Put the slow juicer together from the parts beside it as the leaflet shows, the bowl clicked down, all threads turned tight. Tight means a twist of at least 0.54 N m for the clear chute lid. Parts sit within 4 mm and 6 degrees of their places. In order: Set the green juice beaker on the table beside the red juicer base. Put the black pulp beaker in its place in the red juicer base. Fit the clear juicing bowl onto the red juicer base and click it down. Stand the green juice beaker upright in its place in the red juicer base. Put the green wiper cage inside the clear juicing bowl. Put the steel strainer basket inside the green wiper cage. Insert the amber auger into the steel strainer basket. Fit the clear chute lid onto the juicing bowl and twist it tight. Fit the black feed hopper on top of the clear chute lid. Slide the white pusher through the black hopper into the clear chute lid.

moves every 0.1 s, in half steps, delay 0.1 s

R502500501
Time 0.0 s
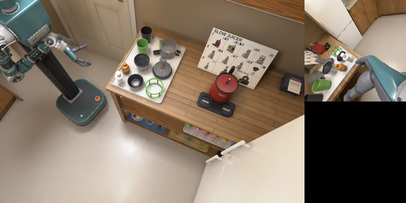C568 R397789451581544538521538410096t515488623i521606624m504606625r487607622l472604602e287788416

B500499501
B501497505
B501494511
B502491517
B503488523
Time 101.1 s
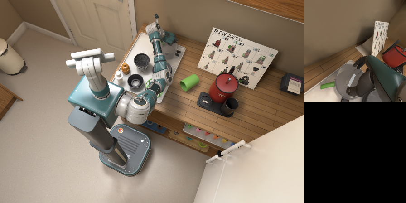C568 R529801491501597525600500498067t515506625i524588626m506588625r491540566l479539560e515773397

R497478498
hold
hold
hold
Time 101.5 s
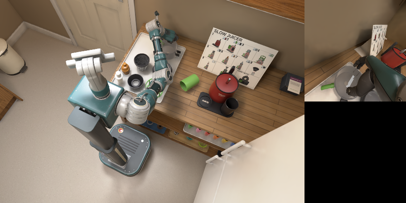C568 R529798491501597525600500498067t515506625i524588626m506588625r491540566l479539560e515772398

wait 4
R495522497
R496546495
R496560495
R498560496
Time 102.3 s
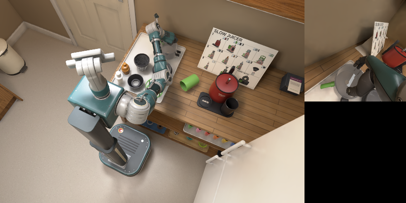C568 R529806490500597525600500498067t515506625i524588626m506588625r491540566l479539560e514775396

R498558496e495514492
R498556496e496510495
R498544499
R498534499
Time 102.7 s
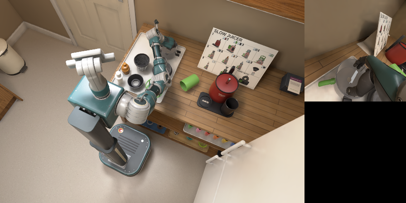C568 R529817490500597525600500498067t515506625i524588626m506588625r491540566l479539560e513778395

R497518498
R497508498
hold
hold
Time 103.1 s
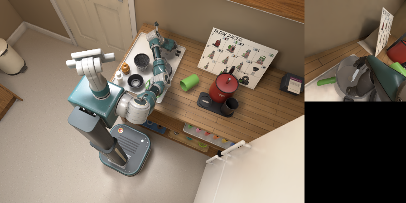C568 R529820490500597525600500498066t515506625i524588626m506588625r491540566l479539560e512779394

Rt500496500i500503500m500503500
Rt500489499i500509500m500509500
Rt501482498i500514500m500514500
Rt501481497i500511500m500512500
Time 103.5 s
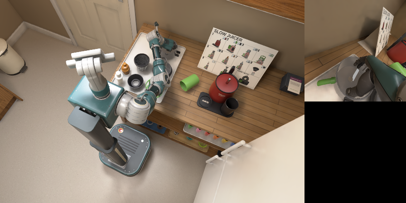C568 R529820490500597525600500498082t515499625i524598626m506594626r491540566l479539560e512779394

Rt501483496m500511500
Rt501483495i500501500m500511499
Rt502483494m500513498
R498498499m500514497
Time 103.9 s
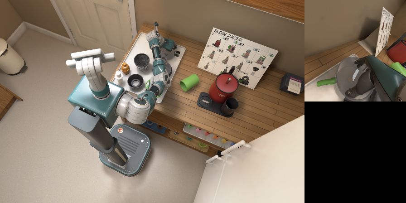C568 R529820490501597525600500498087t514497625i524603625m507595627r491540566l479539560e512779395

Rm499516497
Rt504483495m499518496
Rm499520495
Rt504483495m499521495
Rt504483494m499522494
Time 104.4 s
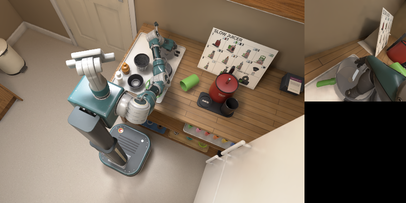C568 R529820490501597525600500498086t515498625i524603625m506595627r491540566l479539560e512779395

Rt504482494m500524494
Rt504481494m500525493
Rt501481494m500525492
Rt499481493m499526492
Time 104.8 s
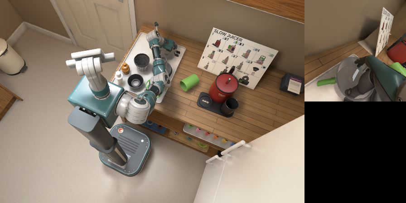C568 R529820490500597525600500498086t517499625i524603625m506598627r491540566l479539560e512779394

Rt496480493m499526492
Rt501478493m499526492
Rm500525491
Rt504476493
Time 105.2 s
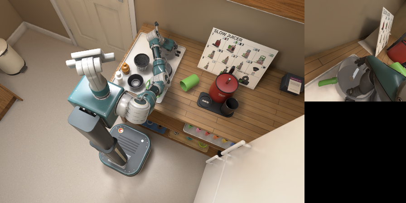C568 R529820490500597525600500498086t513501624i524603625m506601626r491540566l479539560e512779395

Rm500525491
Rt504475492m500525491
Rt498475492
Rt503473491
Rm499526490
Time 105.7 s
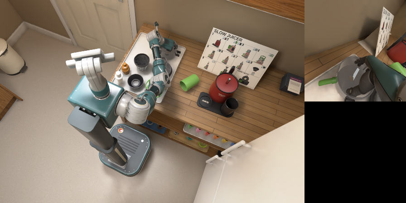C568 R529820490500597525600501498086t513502625i524603625m507602626r491540566l479539560e512779395

Rt503472490
Rt503471490
Rt503470490
Rt503469489
Rt498469488m499527490
Rt498467487
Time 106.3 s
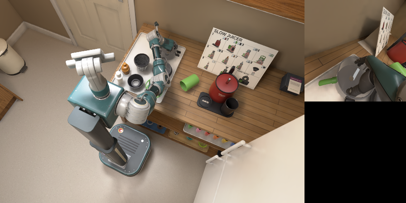C568 R529820490500597525600501498086t514502625i524603625m506601626r491540566l479539560e512779395

Rt503466487
Rt503465487m499528490
Rt504464485m499528489
Rt503463484
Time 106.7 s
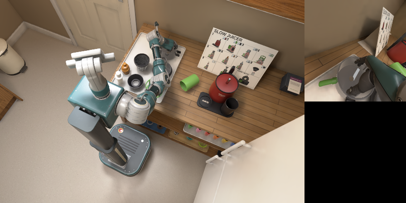C568 R529820490500597525600500498086t512501626i524603625m506601626r491540566l479539560e512779395

Rt503461483m499529489
Rt503460481
Rt503459481
R497494498
R500466496t504459481
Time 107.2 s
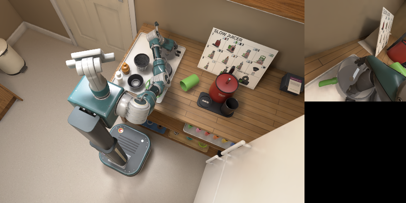C568 R529820490500597525600501498086t512501626i524603625m506601626r491540566l479539560e512779394

R506432490501498498500
R520410480501492498500t505459482
R532408468500488500500t505459482
R544408461500484500500t505460482
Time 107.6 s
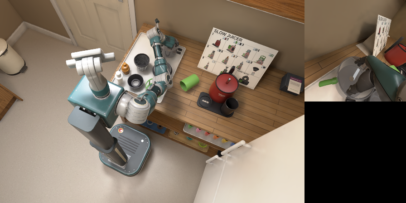C568 R530810488500597525600500500086t512502626i524603625m506602626r491540566l479539560e516778393

R547410456500482500500t506460482e567482469
R549410453500478500500
R550410451500474500500t506460483
R554414449500470500500t506460483
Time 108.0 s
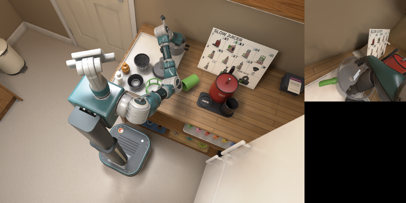C568 R540791479497597525599500513086t512502626i524603625m506602626r491540566l479539560e530775386

R559422445497468501500
R562428440497466501500
R563434438500464500500m498529489
R565440435502462501500e560474432
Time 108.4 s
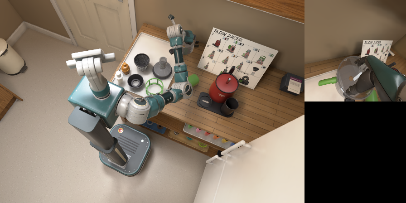C568 R554774466491597523592500538086t513502626i524603625m507602626r491540566l479539560e545770373

R568448434500462500500t506460483e555472428
R568460434500462500500t507460483
R565476435500462500500
R566486433500462500500
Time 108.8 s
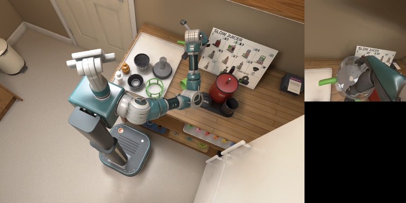C568 R567765454485597520581500559086t514502626i524603625m506602626r491540566l479539560e553766361

R567490431500462500500
R567490431502462501500t507459482
R566492430502462501500
R566492430500462500500t508459482
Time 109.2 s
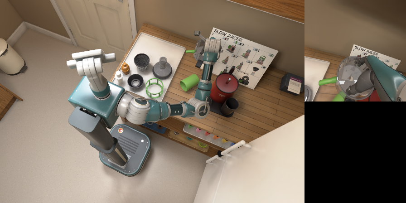C568 R581763440480597515561500579086t514502626i524603625m506602626r491540566l479539560e559763347

R566492430500462500500
R565490432500462500500
R565492432500460500500
R566492430500462500500t507459482
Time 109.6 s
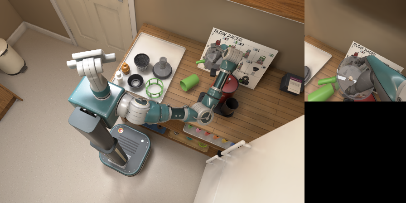C568 R595762426477597509537500593086t516501626i524603625m506601626r491540566l479539560e562759338

R565492428500464500500
R562494428501468498500t507459481
R556502434499472497500t506458481
R541518450498482499500t506458481
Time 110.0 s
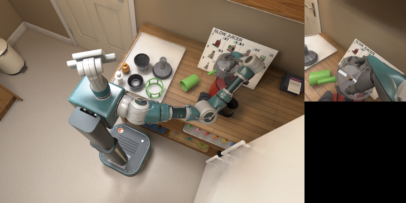C568 R609761411475597504512499599086t517501626i524603625m506601626r491540566l479539560e565751338

R524530470500490500500
R510528485
R503514492499498497500
Rt505458481
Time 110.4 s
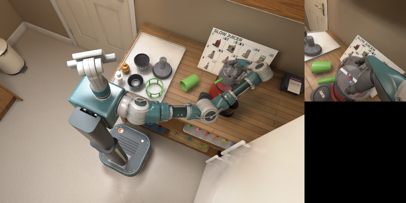C568 R617767404475597501503499600086t517501626i524603625m506601626r491540566l479539560e565749338

hold
R494496498500500500500
hold
R497498498
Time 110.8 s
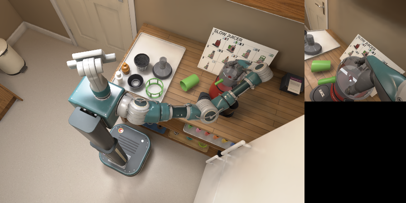C568 R617767403475597501503500600086t516501626i524603625m506601626r491540566l479539560e565749338

R499504497498496499500
R502510497497494498500
R501518498
R499526497498498499500
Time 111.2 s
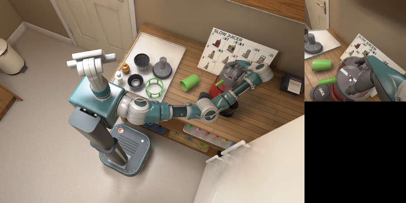C568 R617769403476597499500501600086t516501626i524603625m506601626r491540566l479539560e565748340

R496536495
R495542497
R497542498
R496540500
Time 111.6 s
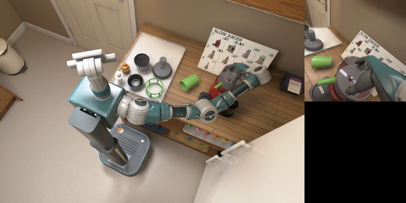C568 R618777403476597498499502600086t516501626i524603625m506600626r491540566l479539560e564752339

R494532498m498530489
R494522498
R495510497
Rt506459481m498530488
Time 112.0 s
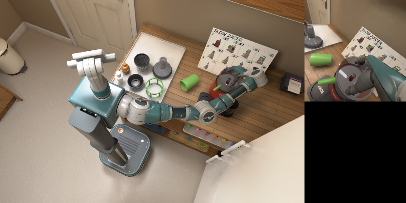C568 R618784403476597499499501600088t516500626i524603625m507602626r491540566l479539560e564754339

hold
Rm497528489
R497500498
R497510498t507459481
R495520497
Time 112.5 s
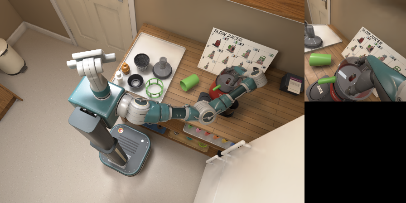C568 R618784403476597499499501600087t516500626i524603625m507601626r491540566l479539560e564754339

R495528497m496529489
R495536497
R497538498m495529489
hold
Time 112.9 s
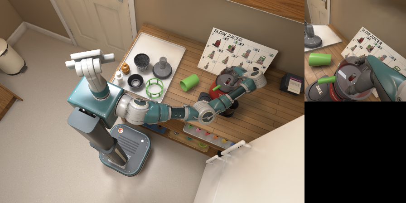C568 R618785403477597501499499600087t517501626i524603625m508602626r491540566l479539560e564754339

Rm494528489
hold
R494530498t505459481m492528490
R494518498
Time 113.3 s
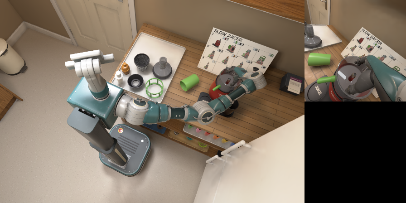C568 R618785403477597502499498600087t517501626i524603625m508603625r491540566l479539560e564755339

R494506498m491528490
R494498498
R494492498m491526490
R496490500
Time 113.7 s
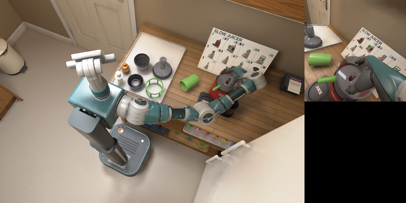C568 R618785403477597502499498600087t516501627i524603625m507605626r491540566l479539560e564755338

R496490500m491525489
Rt506458480
Rm491525490
Rt507458480
R497496498
R497498501t504475492i500497500m497511496
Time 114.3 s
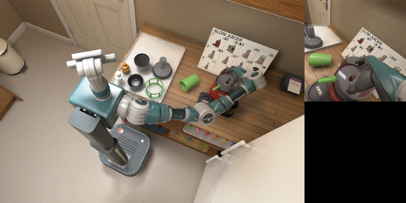C568 R618785403477597502499498600087t515501626i524603625m506603625r491540566l479539560e563756337

R497500501t501493497i500492500m500495499
Rt500501498i500488500m500489500
Rt500504499i500489500m500487501
Rt499501500i500497501m500496501
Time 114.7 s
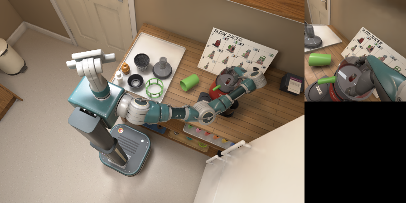C568 R618785403476597500499500600075t516503625i524592625m506595625r491540566l479539560e564755338

Rt500518499i499491500m500490499r500500497l500500498
Rt501532496i499484499m500484497l500500497
Rt502533494i499482498m500483497r500500497l501500497
Rt499488500i501504500m500503501r500500502l500500502
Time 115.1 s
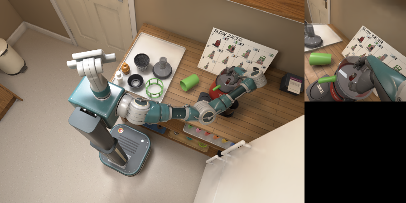C568 R618785403476597498500502600028t516532622i523575625m506576623r491540563l479539557e564755339

Rt499474502i501513500m500511502l500500502
hold
Rl500500501
Ri500501500
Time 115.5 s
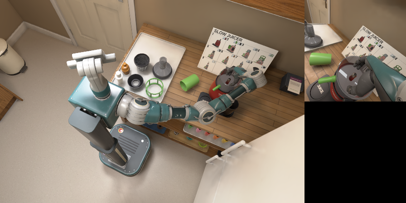C568 R618785403476597498500502600064t515508624i524587625m506586625r491540566l479539559e564755339

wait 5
Rt500499500
hold
R495496497
Rt500498500
hold
R495498497
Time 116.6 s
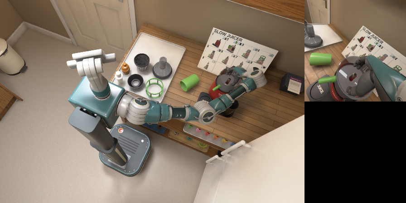C568 R618785403476597498499502600065t515507624i524587625m506587625r491540566l479539560e564755339

hold
R495494497
R495472497
R492446497
R483436501499498497500
R472442503500498496500t500501500
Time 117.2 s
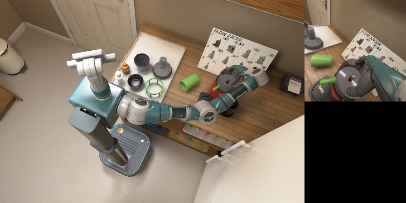C568 R617776403477597498499502600067t515505624i524587625m506587625r491540566l479539560e564752338

R447458509502494489500
R421474512502488485500e494526449
R399490514503484481500
R389498515502482478500
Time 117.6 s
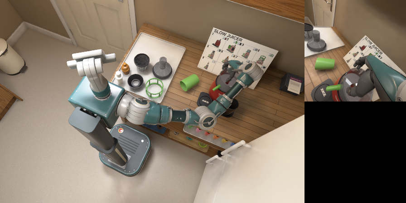C568 R603771405487599498492501600066t515506624i524587625m506587625r491540566l479539560e563757329

R388512516503480476500
R392526517506480475500
R397540517509478475500
R401548518509478475500
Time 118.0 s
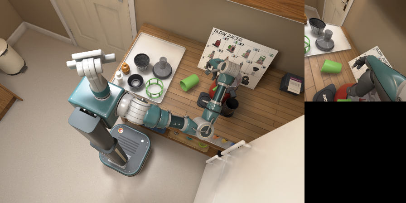C568 R582775409506600501478500598066t515506624i524587625m506587625r491540566l479539560e560763318

R405554515508476472500
R410556514508476472500
R424560508512478474500
R439564506512480477500
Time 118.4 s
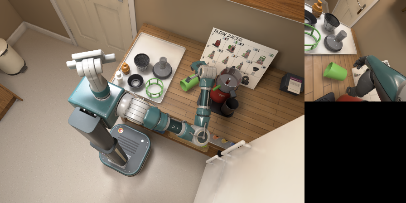C568 R566785412523597508464501593066t515506624i524587625m506587625r491540566l479539560e556768313

R452568500512480477500e463540465
R458570499512480477500e461540464
R462568497511480479500e463534462
R466560497510482480500
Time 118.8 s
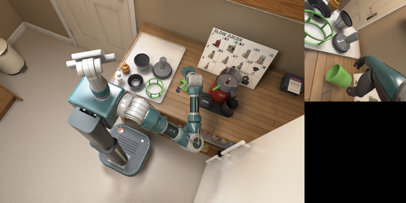C568 R557800413536591521451500587066t515506624i524587625m506587625r491540566l479539560e549776306

R478540498509488486500
R487520499504494493500
hold
hold
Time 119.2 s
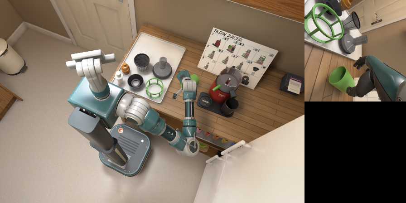C568 R554807413542586528445500583066t515506624i524587625m506587625r491540566l479539560e544780302

hold
hold
hold
R500500500
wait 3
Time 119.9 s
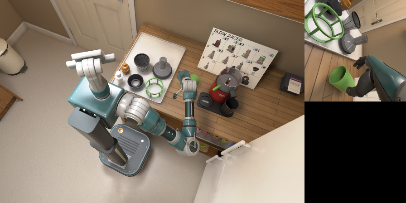C568 R554807413542587528445500583066t515506624i524587625m506587625r491540566l479539560e545780302

Ri500501500m500501500
Rt500496501i499506501m500504501r499499505l500500501
Rt500489501i498511501m499510501r499502526l501497513
Rt500485499i498515499m498515500r497527550l499509537
Rt500487498i498509499m498514499r497557548l494542546
Ri499506498m499509499r498556526l492562527
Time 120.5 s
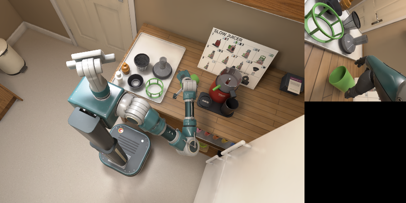C568 R554807413542587528445500583096t515491624i522603625m504602626r487566618l477550600e545780302

Rr501535504l495550505
Rr501516498l499526493
Rr500510498l500510496
Rl500505497
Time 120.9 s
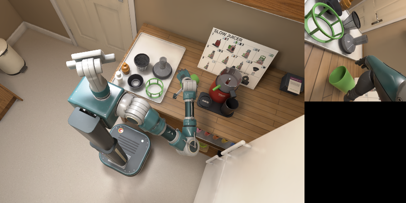C568 R554807413542587528445500583096t515488623i521602626m504606625r488603622l472601604e545780302

Rl500502499
hold
hold
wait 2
R501520503
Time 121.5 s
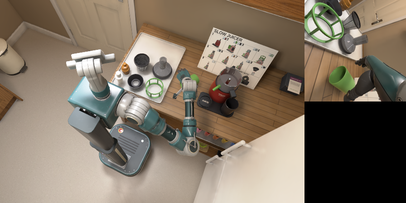C568 R554807413542587528445500583096t515488623i521602626m504606625r487607621l472604602e545780302

R504540505501500498500
R506552506
R504550505
R504544505
